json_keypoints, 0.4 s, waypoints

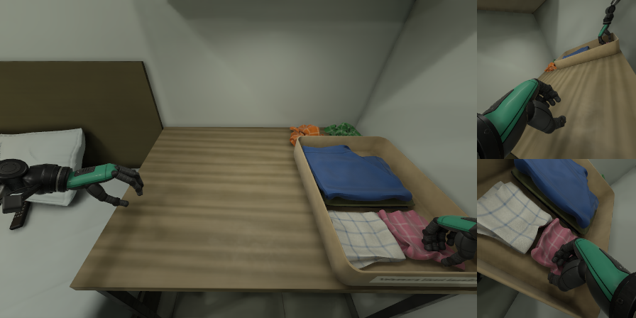R 346 -483 820, -24 -1 -97, 97 -1 -24, 23, tips 15 28 124, 21 66 126, 4 66 125, -13 67 122, -27 68 109. L 470 291 879, 1 -48 -87, -52 74 -42, 31, tips 15 -24 124, 21 -70 125, 4 -70 125, -13 -70 122, -28 -72 109. Base. Head 0 32. Camera 154 0 1284, 76 0 -65, 0 -100 0
{"right": {"points": [375.2, -481.7, 936.6, 325.1, -482.4, 825.5, 366.8, -482.9, 815.0], "thumb": [15.1, 27.9, 124.0], "index": [21.0, 65.9, 125.5], "middle": [4.0, 65.9, 125.1], "ring": [-12.5, 66.6, 121.9], "little": [-27.3, 67.8, 109.5]}, "left": {"points": [468.6, 349.0, 984.1, 457.0, 309.8, 868.4, 483.5, 271.9, 889.9], "thumb": [14.9, -23.7, 124.4], "index": [20.9, -69.7, 125.5], "middle": [3.6, -69.7, 125.0], "ring": [-12.9, -70.1, 121.6], "little": [-27.6, -72.2, 109.4]}, "base": [0.0, 0.0, 0.000], "head": [0.000, 0.561]}

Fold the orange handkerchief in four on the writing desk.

{"right": {"points": [371.0, -481.6, 955.8, 320.4, -482.1, 844.8, 362.9, -482.7, 834.1], "thumb": [15.1, 26.6, 124.4], "index": [21.0, 66.1, 125.5], "middle": [4.2, 66.3, 124.8], "ring": [-12.5, 66.8, 121.9], "little": [-27.3, 68.9, 109.5]}, "left": {"points": [468.6, 349.2, 984.0, 456.9, 310.1, 868.3, 483.6, 272.0, 889.9], "thumb": [15.0, -23.4, 124.4], "index": [20.9, -68.9, 125.4], "middle": [3.6, -69.3, 125.0], "ring": [-12.9, -69.4, 121.5], "little": [-27.7, -71.6, 109.4]}, "base": [0.0, 0.1, 0.000], "head": [0.000, 0.562]}
